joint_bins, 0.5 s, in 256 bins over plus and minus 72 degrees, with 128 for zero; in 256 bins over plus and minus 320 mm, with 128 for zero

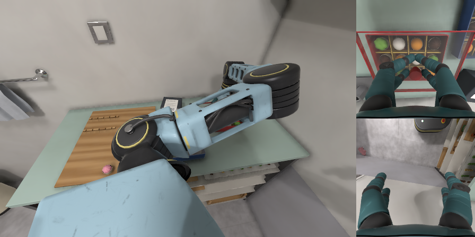R joints 112 47 -97 96 -74 97 140, 484 -204 243, 0 0 -100, 0 100 0, 112, tips 19 -66 131, 19 66 131, -19 66 131, -19 -66 131. L joints 107 -7 114 81 69 73 98, 475 488 108, -1 0 -100, -97 25 1, 0, tips 19 6 130, 19 -8 130, -19 -20 131, -19 20 131. Torso joints 675. Base. Head 70 44. Camera 83 77 559, 25 67 -70, 94 -35 0

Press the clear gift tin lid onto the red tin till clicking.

128 128 128 128 128 128 128 255 128 128 128 128 128 128 128 128 128 128 128 128 125 129 129 124 129 127 130 0 128 128 128 128 128 128 128 128 128 128 128 128 128 128 128 128 128 128
